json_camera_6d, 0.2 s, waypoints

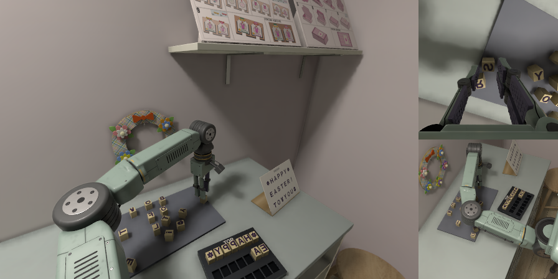R -23 198 688, 0 91 41, -57 34 -75, 31. Base. Camera 532, 0 -91 -41
{"arm": {"position": [-0.023, 0.198, 0.688], "rotation": [0.824, 0.234, -0.515, -0.566, 0.342, -0.750], "gripper": 0.031}, "base": [0.000, 0.000, 0.000]}

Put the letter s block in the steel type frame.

{"arm": {"position": [-0.022, 0.217, 0.697], "rotation": [0.825, 0.234, -0.514, -0.565, 0.342, -0.751], "gripper": 0.031}, "base": [0.000, 0.000, 0.000]}
